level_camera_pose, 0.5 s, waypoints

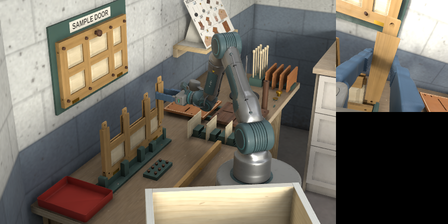R -33 1037 2411, -88 0 48, 48 0 88, 43. Base. Camera 1310, 0 43 90, 100 0 0
R492759853412500548548500588043 B500500500

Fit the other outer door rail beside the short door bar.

R491762851412500548548500588034
